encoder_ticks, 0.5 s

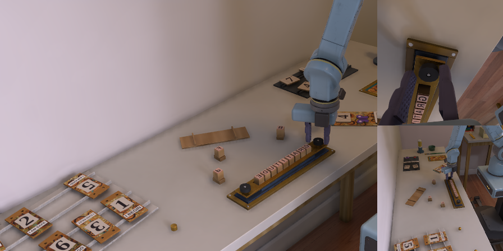R joints 5 32 8 133 -20 19 -106, 431 9 42, 0 0 -100, -89 -46 0, 33. Torso joints 499. Camera -297 951 788, 70 -51 -50, -63 -77 -11
2105,2412,2139,3556,1817,2261,848,33,499

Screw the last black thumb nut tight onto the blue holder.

2239,2437,2288,3532,1577,2317,424,33,499
